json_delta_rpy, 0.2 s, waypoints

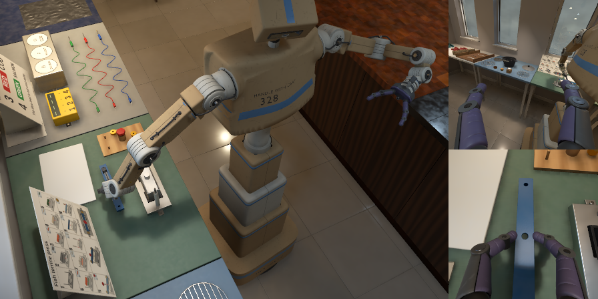R -202 -644 26, -61 8 -79, 13 99 0, 25, tips 0 -18 145, 0 24 146. L 348 300 449, 17 -97 -14, -96 -20 19, 126, tips 0 75 146, 0 -74 147. Base. Camera 864 -828 1528, -50 37 -78, 57 82 3

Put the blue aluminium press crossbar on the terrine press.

{"right": {"position": {"x": 0.7, "y": 0.5, "z": 15.9}, "rotation": {"roll": 0.1, "pitch": 0.1, "yaw": -0.1}, "grip": 0.08, "thumb": {"thumb_x": 0.0, "thumb_y": 25.3, "thumb_z": -12.7}, "index": {"index_x": 0.0, "index_y": -37.0, "index_z": -18.0}}, "left": {"position": {"x": 0.0, "y": 0.1, "z": -0.1}}, "base": {"forward": 0.0, "left": -0.1, "turn_left": 0.0}}
